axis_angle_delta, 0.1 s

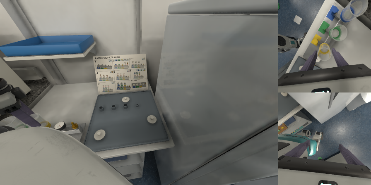R 161 -243 1179, 0 0 -100, 0 -100 0, 128. L 99 572 1008, 0 0 -100, 15 99 0, 65. Base. Head 31 40. Camera 143 44 1373, 65 40 -64, 52 -85 0

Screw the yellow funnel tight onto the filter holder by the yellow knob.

right position: 0.0 0.0 0.0
left position: 0.0 0.0 0.0; rotation: 0.00 0.00 1.00 14.8
base: 0.0 0.0 0.0
